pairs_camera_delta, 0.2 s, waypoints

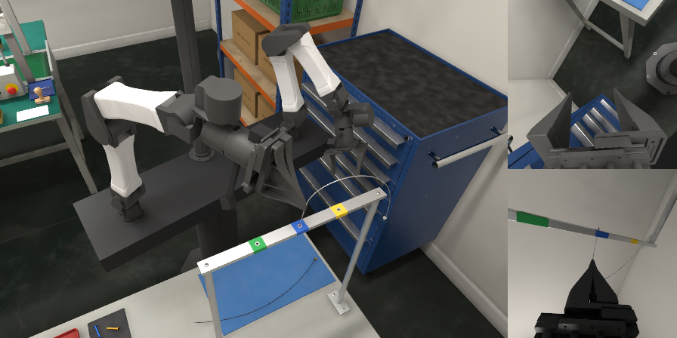R 75 57 587, 80 49 -33, 56 -46 69, 0. L 295 15 1170, 18 94 27, -89 4 45, 75. Camera 951, 0 -71 -71

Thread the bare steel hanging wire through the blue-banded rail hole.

R: rotation rx=-0.1 ry=+0.2 rz=-0.2 | L: position x=+0 y=+0 z=+0
